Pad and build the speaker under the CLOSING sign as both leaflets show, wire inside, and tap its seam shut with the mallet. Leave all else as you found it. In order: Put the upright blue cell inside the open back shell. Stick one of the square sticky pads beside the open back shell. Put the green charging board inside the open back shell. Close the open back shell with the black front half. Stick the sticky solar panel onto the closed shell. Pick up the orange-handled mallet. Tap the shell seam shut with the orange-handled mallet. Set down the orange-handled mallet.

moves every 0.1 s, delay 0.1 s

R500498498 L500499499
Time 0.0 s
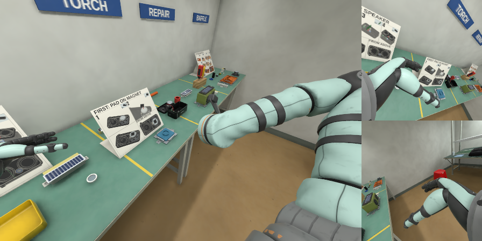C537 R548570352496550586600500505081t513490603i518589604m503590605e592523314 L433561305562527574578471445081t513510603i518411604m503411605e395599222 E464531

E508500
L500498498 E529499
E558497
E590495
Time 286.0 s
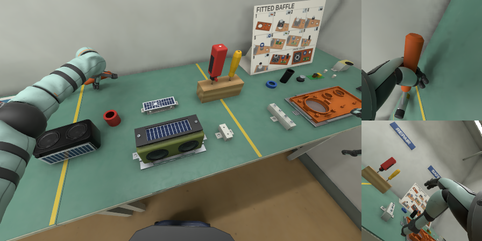C553 R614579300476557578484418555081t513479597i518600598m503600599e627557183 L396605382465592484542500409000t512444594i517467600m504471596e409559294 E502537

Lt501503501i500499500m500498500
Lt500504501i500498500m500497500
Lt500511505i501491501m499490502
Lt500529511i502478504m498477507
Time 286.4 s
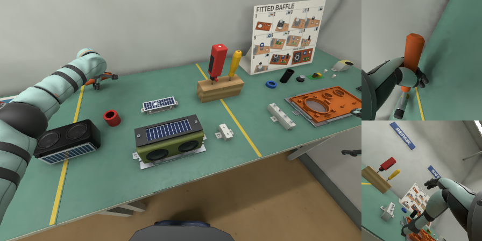C553 R614579300476557578484418555081t513479597i518600598m503600599e627557183 L396606382465592484542500409000t511444593i517467599m505470595e409559294 E502537

Lt500547513i503468505m497472509
Lt500558513i504467506m497473510
Lt501565511i504472506m498472509
Lt504563506i504473506m498478507
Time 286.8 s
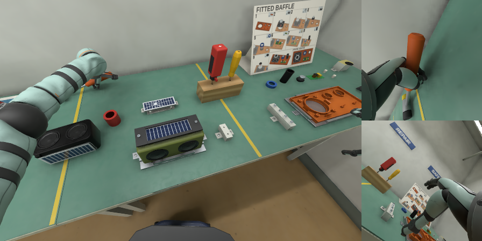C553 R614579300476557578484418555081t513479597i518600598m503600599e627557183 L396606382464592484543500409000t512451595i518458597m503458598e409559294 E502537

Lt501529500i500486502m499485503
Lt498493500i498497501m501493502
Lt497483502i498501501m501497501
Lt499487501m501500500
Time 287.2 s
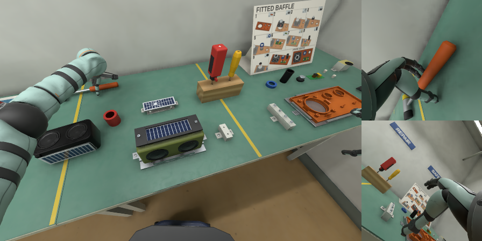C553 R614579300476557578484418555081t513479597i518600598m503600599e627557183 L396605382464592484542500409055t513501605i520433604m502434605e409559294 E502537

hold
Lt500497499i499501500
Lt500498499
Lt501499499i499500501m501500500
Li499500501
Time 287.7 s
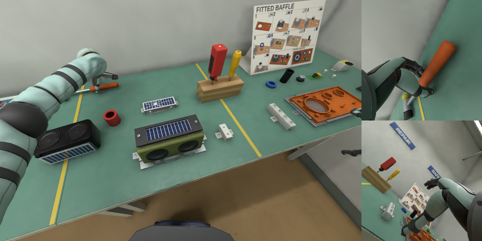C553 R614579300476557578484418555081t513479597i518600598m503600599e627557183 L396606382464592484542500409040t512487605i518434605m503434605e409559294 E502537

hold
hold
L501493499
L504486500
L508477502
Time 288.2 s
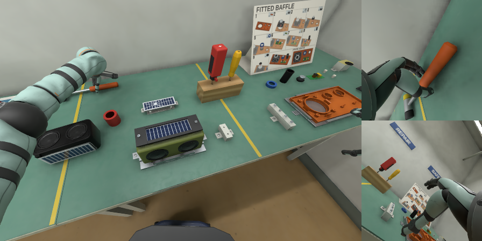C553 R614579300476557578484418555081t513479597i518600598m503600599e627557183 L397604382464592484542500409040t513487605i518434605m504434605e410559294 E502537

L511469503
L513463502
L513459499501500500500
L509463490506500500500e482487493
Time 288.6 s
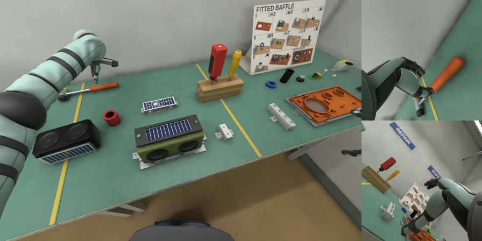C553 R614579300476557578484418555081t513479597i518600598m503600599e627557183 L402590384464592484542501409040t513487605i518434605m504434605e412553296 E502537

L504469482513500499500
L500474474516500499500
L498475470517500499500
L498478472515500499500
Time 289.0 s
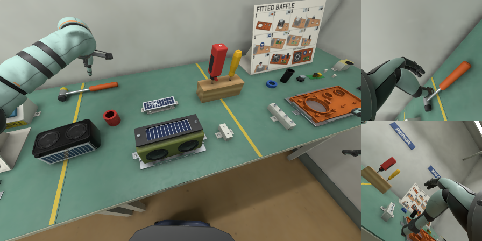C553 R614579300476557578484418555081t513479597i518600598m503600599e627557183 L404576376464593503542519411040t513487605i518434605m504434605e398549289 E502537

L499482477512500499500
L499488484508499499500
L499494491504499499500
L500497496
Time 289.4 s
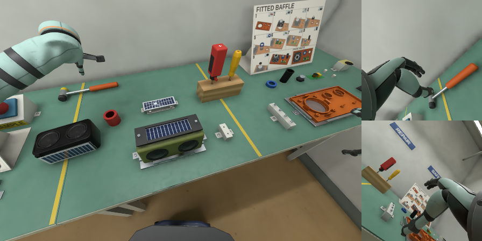C553 R614579300476557578484418555081t513479597i518600598m503600599e627557183 L404570368465592519543533416040t513487605i518434605m504434605e387548279 E502537

L500498498500500500500
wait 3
L499499499
L499499500
L499499500
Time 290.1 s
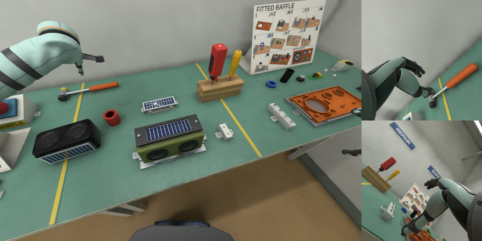C553 R614579300476557578484418555081t513479597i518600598m503600599e627557183 L404570368465592519543534416040t513487605i518434605m504434605e386548278 E502537

hold
hold
hold
hold
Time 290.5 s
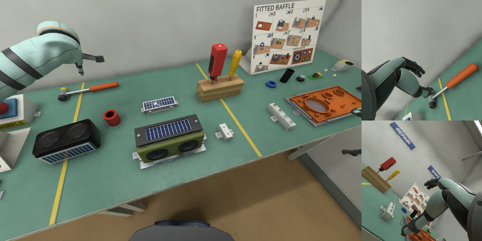C553 R614579300476557578484418555081t513479597i518600598m503600599e627557183 L404570368465592519543533416040t513487605i518434605m504434605e386548278 E502537

hold
hold
hold
hold
